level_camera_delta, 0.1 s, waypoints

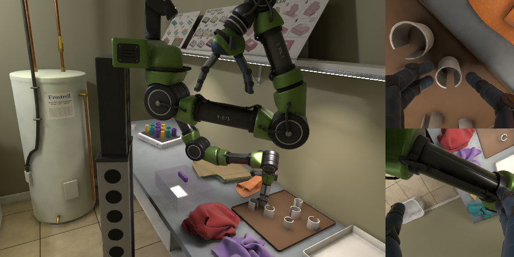R 94 110 708, 0 100 0, 99 0 15, 126, tips 0 -75 146, 12 74 147, -12 74 147. L 388 691 1070, -1 100 0, 39 0 92, 45, tips 0 32 145, 12 -30 146, -12 -31 146. Base. Camera 1590, 2 32 95, 100 -5 0

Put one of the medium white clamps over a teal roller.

R500500500500500500500 L500502500500500500493t500496500i500503500m500504500 B500500500
